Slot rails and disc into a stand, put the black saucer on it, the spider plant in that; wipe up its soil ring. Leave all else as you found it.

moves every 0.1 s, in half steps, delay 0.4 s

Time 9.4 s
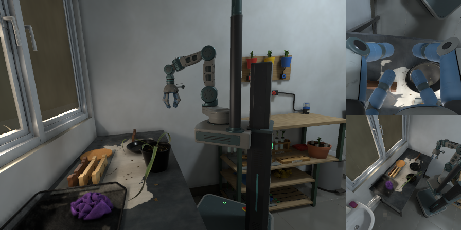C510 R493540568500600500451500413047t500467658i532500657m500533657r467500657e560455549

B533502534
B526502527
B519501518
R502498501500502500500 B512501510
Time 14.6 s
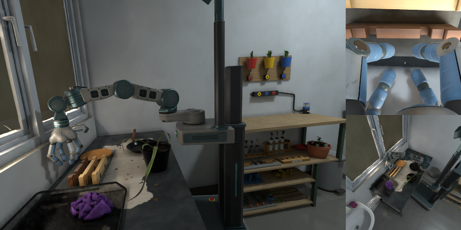C510 R376581438500600500444500417036t500472656i526500656m500527656r473500656e438501475

R504530501t500496501
R502514501
hold
hold
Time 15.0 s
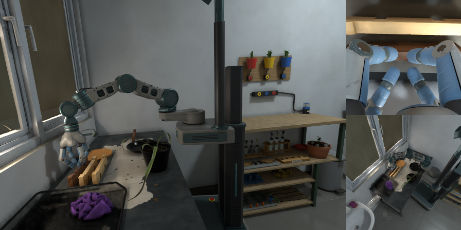C510 R383589441500600500443500418034t500472657i525500656m500525656r475500656e439498479

hold
Rt500505500i495500500m500495500r505500500
hold
Rt500505500i495500500m500495500r505500500
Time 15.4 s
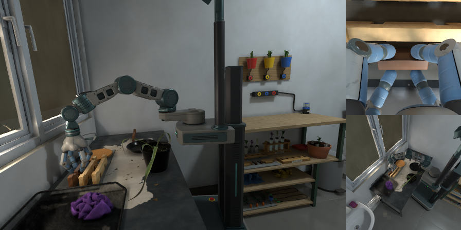C510 R384592441500600500443500418041t500470657i529500658m500530658r470500658e439499479

Rt500505500i494500500m500495500r505500500
Rt500505500i494500500m500495500r505500500
Rt500503499i494500498m500494498r506500498
Rt500510495i482500491m500482491r518500491
Rt500518490i471500483m500471483r529500483
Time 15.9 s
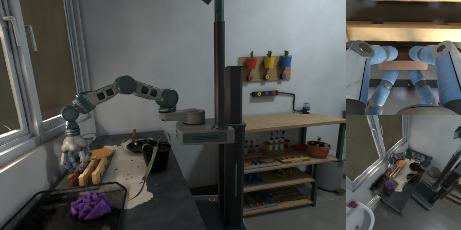C510 R384592441500600500443500418030t500476658i524500658m500525658r475500658e439499479

R500498500t500520488i469500480m500468480r531500480
R500486500t500519489r530500481
R500472500t500518490m500470481
R500446500r529500482
R503426508
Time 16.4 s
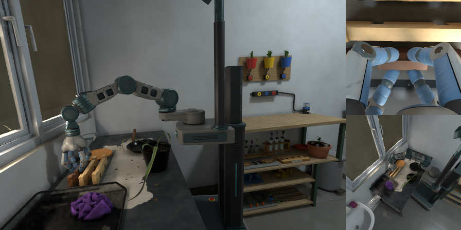C510 R384592441500600500443500418025t500478656i522500657m500522657r478500657e439499479

R518426537500502500500
R535444573500506500500
R547470602500508500500
R553490612500508500500
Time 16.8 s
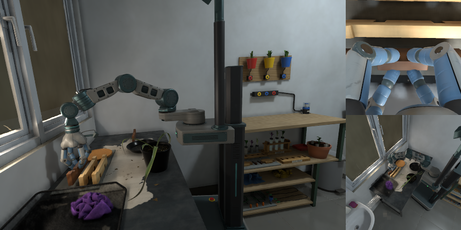C510 R384586441500600500443500418024t500479656i521500657m500522657r478500657e440496479

R558500616501510498500
R558500616501510498500
R557500618500510497500
R557500618500508497500e544466586
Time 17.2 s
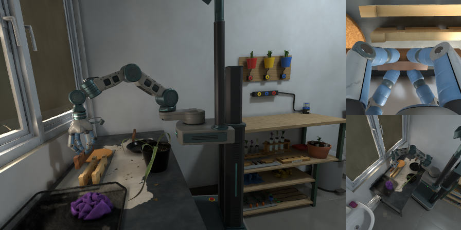C510 R390574454499600500440499420024t500479656i521500657m500522657r478500657e446482491

R558498616501508498500
R558498616501510498500
R556500615501510498500
R555502617501510498500
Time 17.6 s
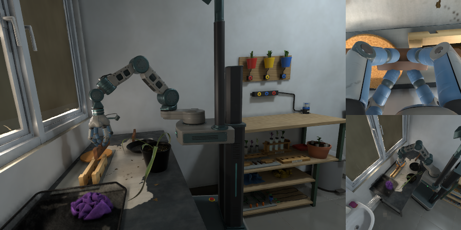C510 R402575479499600500435499424024t500479656i521500657m500522657r478500657e455470508

R557500618501510498500
R558498616498510499500
R558498616498510499500
R557500618501508498500
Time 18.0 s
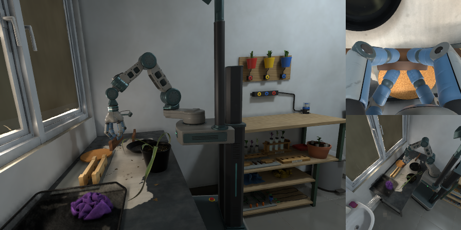C510 R414575503499600500430499429024t500479656i521500657m500522657r478500657e466464525

R555500617501508498500
R556500615501510498500
R556500615501510498500
R556500615500510500500
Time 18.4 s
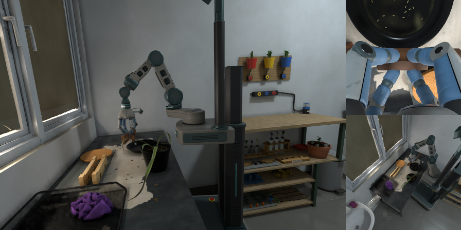C510 R426575528499600499425499434024t500479656i521500657m500522657r478500657e477460539

R555500617500510500500
R555500614501510498500
R548500600501508498500
R540500582502506501500
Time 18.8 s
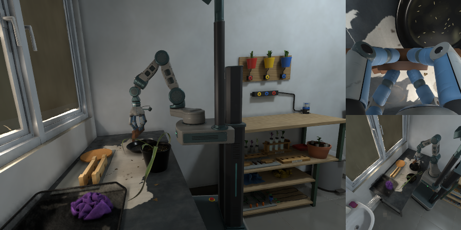C510 R439575555500600500420500440024t500479656i521500657m500522657r478500657e490458553

R530500557502504501500
R517498536t500517491
R505498515501502498500
hold
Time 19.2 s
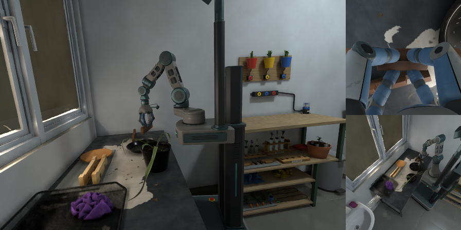C510 R450575578500600499417500445024t500479656i521500657m500522657r478500657e497458561

R500500500
hold
hold
R504508501
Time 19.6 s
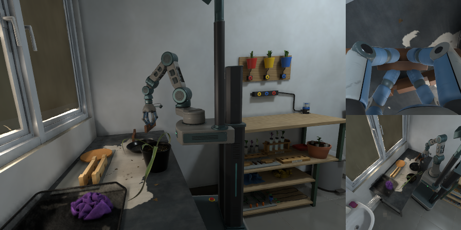C510 R453575584500600500416500446024t500479656i521500657m500522657r478500657e499458563

R510520506
R518538510
R521550513
R518554510
R510552506e474524527
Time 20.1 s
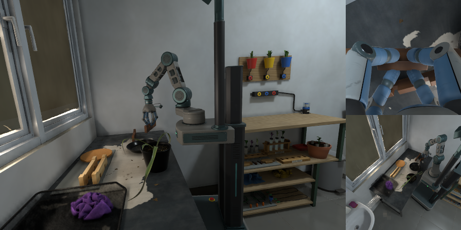C510 R454577585500600500416500446024t500479656i521500657m500522657r478500657e498459564

R504546501500500500500
R503536500
R498526499
R500516500
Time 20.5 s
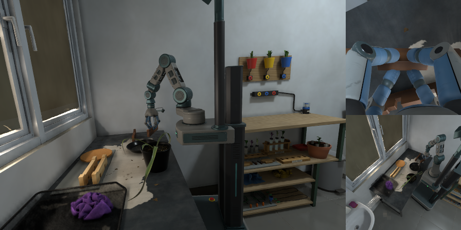C510 R457587587500600500416500446024t500479656i521500657m500522657r478500657e492462569

R500506500
hold
hold
R500500500
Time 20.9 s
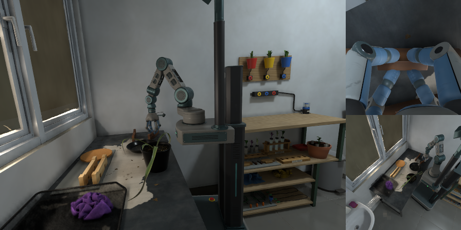C510 R458594587500600500416500446024t500479656i521500657m500522657r478500657e488465572

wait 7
Rt500512495i478501488m500478488r521501489
Rt500503498i493500497m500493497r506500497
Rt500499500i501500500m500501500r499500500
Rt500497500i503500500m500503500r497500500
Rt500495500i506500500m500506500r494500500
Rt500490501i510500500m500510500r490500500
Rt500489501i511500500m500510500r490500500
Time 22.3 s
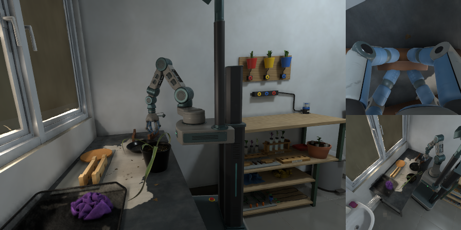C510 R458594587500600500416500446027t500477656i522500657m500523657r477500657e488466572

Rt500495501i506500500m500505500r495500500
R500498500i502500500
R500490500i499500500
R500478500
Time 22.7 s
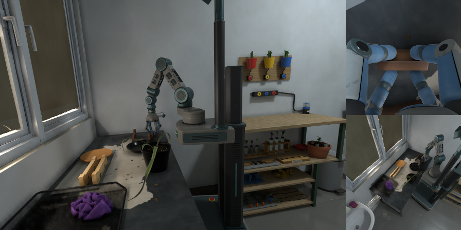C510 R458594587500600500416500446045t500468657i531500657m500532657r468500657e488466572

R500456500
R490440499500498500500
R457442497500490500500
R419458496498480499500
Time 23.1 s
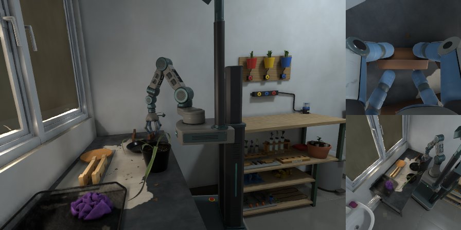C510 R458592587500600500416500446048t500467657i533500657m500533657r467500657e490464571

R392478496498474499500
R382492496500472500500
R383498494502472501500
R388502495502474501500
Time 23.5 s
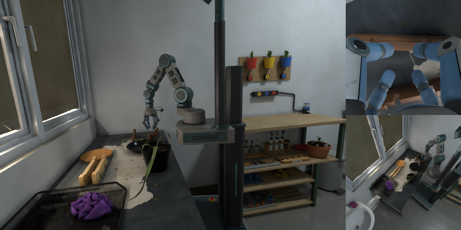C510 R452582587500600500418500442048t500467657i533500657m500533657r467500657e494461568

R403504495502478501500
R423504497502482501500
R449502498500488503500
R469500499500494503500
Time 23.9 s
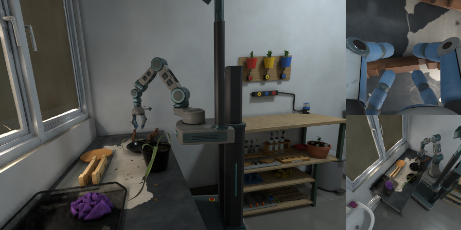C510 R425580586501600500433500426048t500467657i533500657m500533657r467500657e476468566

R486500501
R496500499500498500500
hold
R501500498500500500500
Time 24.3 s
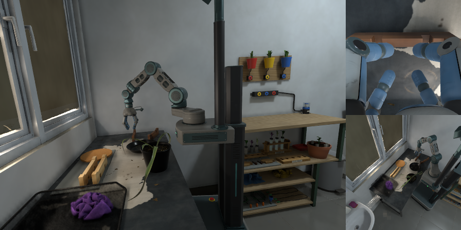C510 R413581585500600500440500420048t500467657i533500657m500533657r467500657e468472566

hold
R504504501
R509512502
R517526504
R526540504
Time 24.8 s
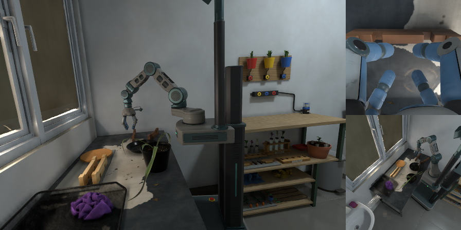C510 R412581585500600500441500419048t500467657i533500657m500533657r467500657e467473566

R526548504
R516548503
R507540501
R503530500
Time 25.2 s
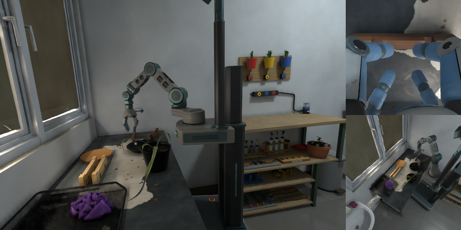C510 R415584586500600500441500419048t500467657i533500657m500533657r467500657e467473566

R502518501
hold
hold
Rt500501500
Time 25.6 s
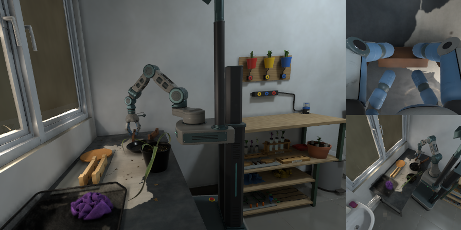C510 R418594586500600500441500419048t500467657i533500657m500533657r467500657e465477569

Rt500505500i496500500m500496500r504500500
hold
Rt500505500i496500500
Rt500505500i496500500m500496500r504500500
Rt500505500i496500500m500496500
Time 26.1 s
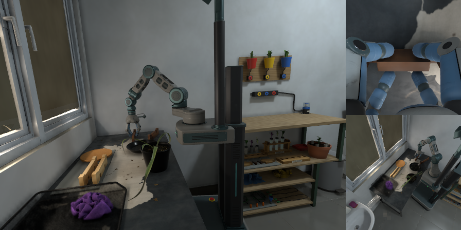C510 R418595586500600500441500419048t500467657i533500657m500533657r467500657e464478569

Rt500505500i496500500r504500500
Rt500505500i496500500m500496500r504500500
Rt500505500i496500500m500496500
Rt500500499i496500500r499500500
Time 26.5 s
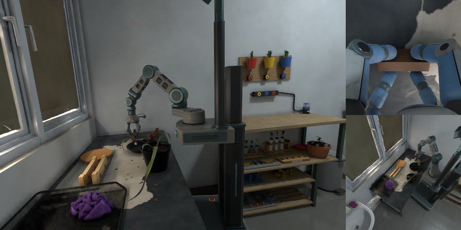C510 R418595586500600500441500419036t500474657i528500657m500529657r471500657e464478569

Rt500499499i495500500m500501500
Rt500507497i493500497m500492497r508500497
Rt500516494i482500491m500481491r521500491
Rt500522489i471500482m500469483r531500483
Rt500521489i470500481m500468481r532500482
R500492500r531500482
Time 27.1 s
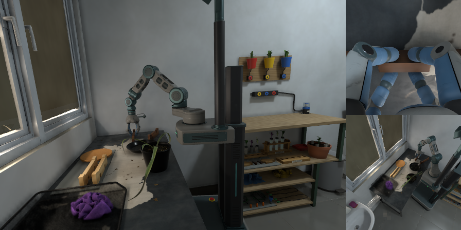C510 R418595586500600500441500419030t500477657i523500658m500525658r473500657e464477569

R500480500i472500482
R500458500i472500483
R500432500t500520489
R518418500500506500500e552458489
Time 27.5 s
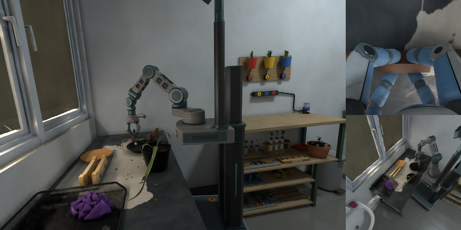C510 R418595586500600500441500419024t500481656i520500656m500523657r476500657e464477569

R543416503500514500500e570454492
R578440507500526500500
R606474510500536500500
R613498510498536499500
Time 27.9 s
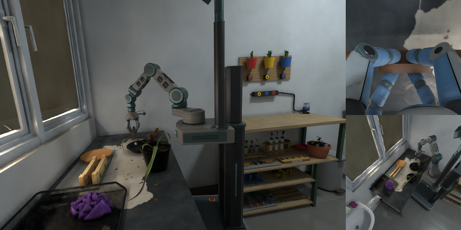C510 R418585586500600500441500419024t500481656i520500656m500523657r476500657e471471567

R601504508498532499500
R577502506498526499500
R550500504498516499500
R526500501500508497500i473501483r531501482
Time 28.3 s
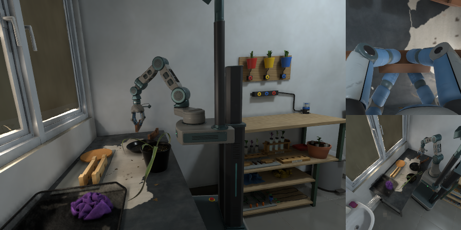C510 R436575588499600501426500433024t500481656i520500656m500523657r476500657e488462566

hold
hold
R499500502500500500500
Ri473501484r531501482
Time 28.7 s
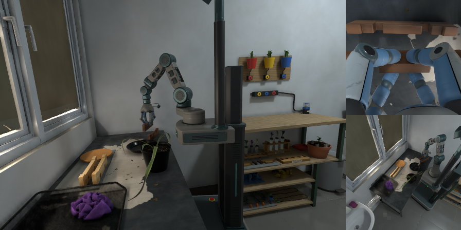C510 R450575589499600500416499446024t500481656i520500656m500523657r476500657e496459566

R497500500i473501484r531501482
R490504502i473501484r531501482
R480512504i473501484r531501482
R462522510i473501484r531501482
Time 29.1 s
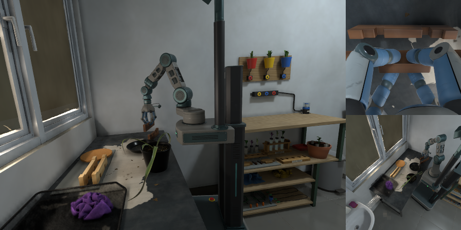C510 R450576589500600500415500447024t500481656i520500656m500523657r476500657e496459566

R446532514501502498500i473502484r531501482
R434540515i473502484r531502482
R439544516501502498500i473502484r531502482
R460546510i473502484r531502482
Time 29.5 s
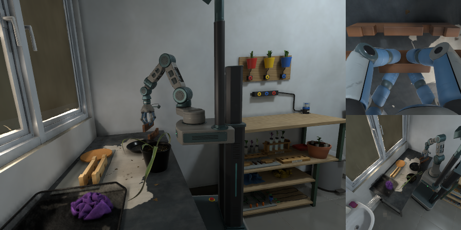C510 R448577590500600500415500447024t500481656i520500656m500523657r476500657e491461568

R479548506i474502484r531502482
R493542502i474502484r531502481
R497534500i474502484r531502481
R500524497i474502484r531502481
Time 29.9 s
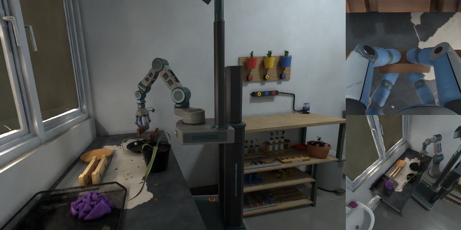C510 R435586593502600500415502448024t500481656i520500656m500523657r476500657e477469571

R500514500i474502484r531502481
R501506498i474502484r531502481
Ri474502485r531502482
Ri474502485r531502482
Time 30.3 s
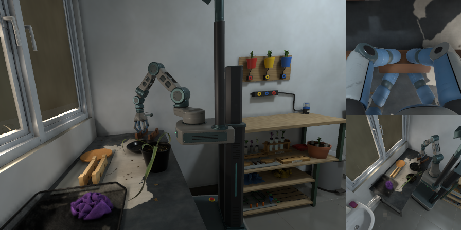C510 R433595593501600501415502448024t500481656i520500656m500523657r476500656e473473573

Ri474502485r531502482
R500500500i474502485m501469482r531502482
Ri474502485m501469482r531502482
Ri474502485m501469482r531502482
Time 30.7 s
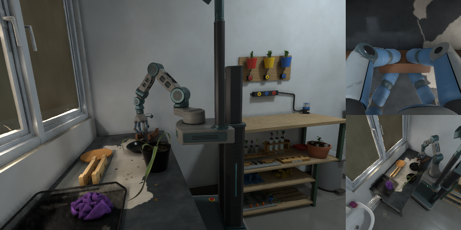C510 R433595593501600501415501448023t500481656i520500656m500523657r476500656e473473573

Ri474503485m501469482r531502482
Ri474503485m501469482r531502482
R500500500i474503485m501469482r531503482
Ri474503485m501469482r531503482
Ri474503485m501469482r531503482
Ri474503485m501469482r531503482
Rt500514493i483502491m501479489r521502489
Rt500503498i496500498m500495498r505500498
Rt500498500i502500500m500502500r498500500
Rt500497500i503500500m500503500r497500500
Rt500492500i507500500m500506500r494500500
Rt500488500i511500500m500510500r490500500
Rt500488500i511500500m500510500r490500500
Rt500494501i506500501m500504501r497500501
R500496500t500499501
R500488500m500498500
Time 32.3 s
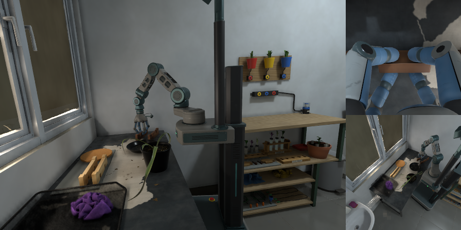C510 R433595593501600501415501448035t500475657i525500657m500528657r471500657e473473573

R501472498r502500500
R500444494
R494428476
R485442434500496500500
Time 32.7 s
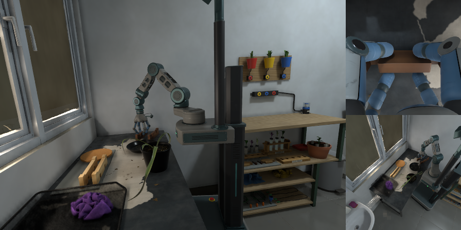C510 R433595593501600501415501448049t500466658i533500657m500534658r466500658e473473573

R478466394498490499500
R473484373498488499500
R472490370500490500500
R471496372500490500500
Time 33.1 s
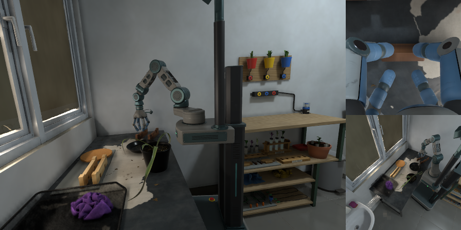C510 R433583590501600501415501448048t500467658i533500658m500533657r467500658e478466567

R471498372498490499500
R471500372498490499500
R472500370499490502500
R472500370499490502500
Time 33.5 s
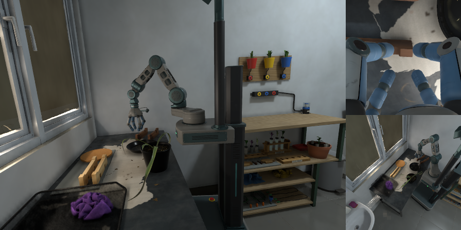C510 R427580564501600501419501441048t500467658i533500658m500533657r467500658e475463553

R472498370500490500500
R471500372500490500500e473512437
R473500373499490502500
R473500373497490500500
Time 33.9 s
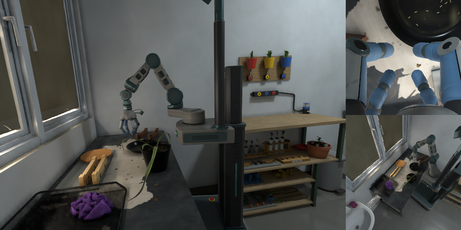C510 R422580540501600501423501436048t500467658i533500658m500533657r467500658e471463543

R472500370497490500500
R472500370500490500500
R473496373499490502500
R471496372499490502500
